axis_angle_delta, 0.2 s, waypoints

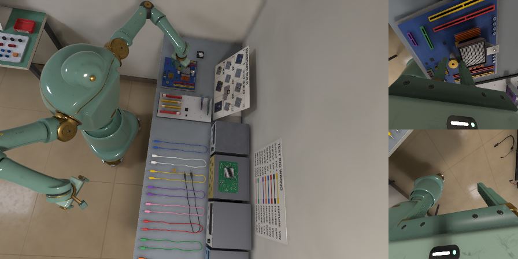R 300 -457 276, 0 0 -100, 0 -100 0, 110. L 385 460 78, 0 0 -100, 98 -19 0, 29. Base. Camera 647 -355 1371, 0 34 -94, 91 40 14

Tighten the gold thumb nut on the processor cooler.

right position: 0.0 0.0 0.0
left position: 0.0 0.0 0.1; rotation: 0.00 0.00 1.00 14.9; gripper: 1.0
base: 0.0 0.0 0.0
